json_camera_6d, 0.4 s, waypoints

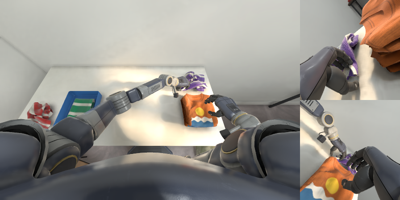R 302 37 511, -7 14 99, -20 -97 13, 36, tips 15 21 124, 21 72 125, 4 72 125, -12 73 122, -28 75 109. L 249 -89 772, 23 26 94, -93 34 13, 44, tips 15 -17 124, 21 -76 125, 4 -76 125, -12 -77 122, -28 -78 109. Base. Head 0 62. Camera 666, 0 -47 -88
{"right": {"position": [0.302, 0.037, 0.511], "rotation": [-0.978, 0.186, -0.095, -0.197, -0.972, 0.126], "gripper": 0.036, "thumb": [0.015, 0.021, 0.124], "index": [0.021, 0.072, 0.125], "middle": [0.004, 0.072, 0.125], "ring": [-0.012, 0.073, 0.122], "little": [-0.028, 0.075, 0.109]}, "left": {"position": [0.249, -0.089, 0.772], "rotation": [0.283, 0.903, -0.323, -0.932, 0.338, 0.130], "gripper": 0.044, "thumb": [0.015, -0.017, 0.124], "index": [0.021, -0.076, 0.125], "middle": [0.004, -0.076, 0.125], "ring": [-0.012, -0.077, 0.122], "little": [-0.028, -0.078, 0.109]}, "base": [0.000, 0.000, 0.000], "head": [-0.001, 1.081]}

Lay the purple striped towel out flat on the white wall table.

{"right": {"position": [0.302, 0.037, 0.511], "rotation": [-0.978, 0.186, -0.094, -0.197, -0.972, 0.126], "gripper": 0.036, "thumb": [0.015, 0.021, 0.125], "index": [0.021, 0.071, 0.126], "middle": [0.004, 0.072, 0.125], "ring": [-0.013, 0.073, 0.122], "little": [-0.028, 0.075, 0.109]}, "left": {"position": [0.253, -0.091, 0.779], "rotation": [0.276, 0.905, -0.323, -0.951, 0.305, 0.042], "gripper": 0.044, "thumb": [0.015, -0.017, 0.125], "index": [0.021, -0.076, 0.126], "middle": [0.004, -0.077, 0.125], "ring": [-0.012, -0.077, 0.122], "little": [-0.028, -0.078, 0.109]}, "base": [0.000, 0.000, 0.000], "head": [-0.001, 1.081]}
